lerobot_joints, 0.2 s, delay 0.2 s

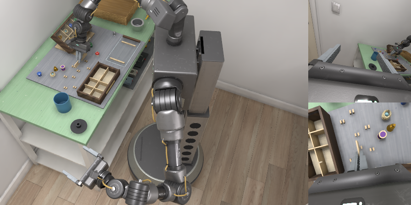R joints 99 41 -121 99 -41 6 -99, 565 -232 83, 15 36 -92, 93 -38 0, 3. L joints -17 42 59 123 -64 17 -111, 419 472 285, 85 -52 -7, -52 -85 7, 110. Torso joints 752. Base. Camera 145 936 1401, -2 -56 -83, -100 -3 4
{"right_j1.pos": 98.8, "right_j2.pos": 40.9, "right_j3.pos": -121.3, "right_j4.pos": 99.5, "right_j5.pos": -40.9, "right_j6.pos": 6.3, "right_j7.pos": -98.6, "right_grip.pos": 3, "left_j1.pos": -16.7, "left_j2.pos": 41.6, "left_j3.pos": 59.3, "left_j4.pos": 122.9, "left_j5.pos": -63.8, "left_j6.pos": 17.3, "left_j7.pos": -111.0, "left_grip.pos": 100, "t1.pos": 751.8, "forward.pos": 0.0, "left.pos": 0.0, "turn_left.pos": 0.0}

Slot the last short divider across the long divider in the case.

{"right_j1.pos": 105.4, "right_j2.pos": 42.8, "right_j3.pos": -119.3, "right_j4.pos": 111.3, "right_j5.pos": -46.1, "right_j6.pos": -1.5, "right_j7.pos": -76.7, "right_grip.pos": 0, "left_j1.pos": -16.7, "left_j2.pos": 41.6, "left_j3.pos": 59.3, "left_j4.pos": 123.0, "left_j5.pos": -63.8, "left_j6.pos": 17.2, "left_j7.pos": -110.9, "left_grip.pos": 100, "t1.pos": 751.7, "forward.pos": 0.0, "left.pos": 0.0, "turn_left.pos": 0.0}
